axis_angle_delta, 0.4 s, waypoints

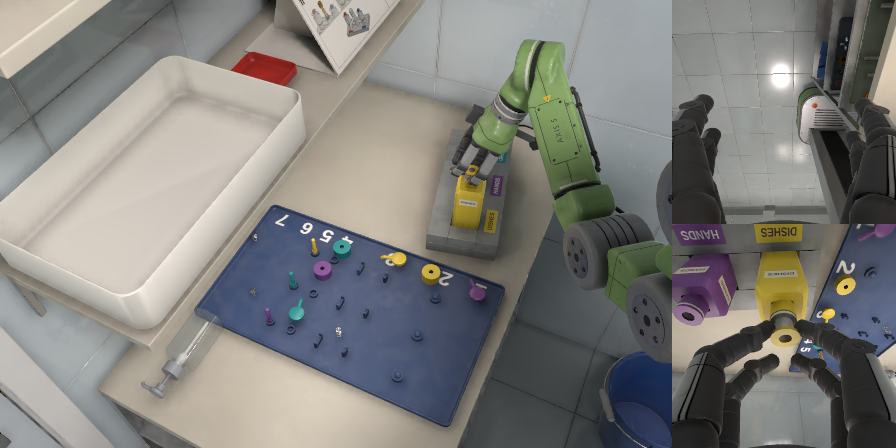R 447 -481 1030, 35 13 -93, -26 97 4, 16, tips 18 -15 147, 18 18 147, -18 14 146, -18 -13 146. L 468 359 1040, 0 0 -100, 0 -100 0, 126, tips 18 74 147, 18 -74 147, -18 -74 147, -18 74 147. Base. Camera 189 321 1873, 37 -52 -77, -86 -51 -7

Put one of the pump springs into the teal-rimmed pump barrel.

right gripper: 3.5; thumb: 0.0 -1.1 0.0; index: 0.0 0.8 0.0; middle: 0.0 1.0 0.1; ring: 0.0 -1.1 0.1
left position: 0.0 0.0 0.0; rotation: -0.37 -0.93 -0.02 0.1
base: 0.0 0.0 0.0
